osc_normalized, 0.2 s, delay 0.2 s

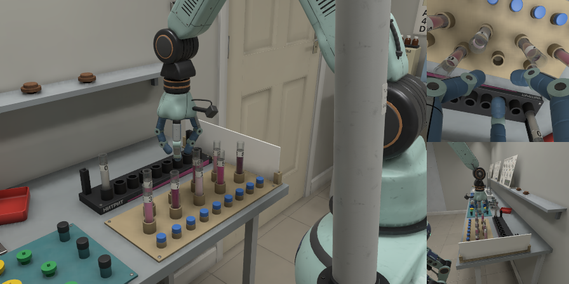R 421 40 148, 1 1 -100, 25 97 1, 34, tips 0 -25 146, 22 13 146, -21 13 146. Base. Camera -225 615 546, 62 -67 -40, -73 -68 1

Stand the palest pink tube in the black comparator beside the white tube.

[-0.053, -0.050, -0.010, 0.000, 0.000, 0.000, 0.52, 0.000, 0.000, 0.000, 0.000, 0.000, 0.000, 0.000, 0.000, 0.000, 0.000, 0.000, 0.000]
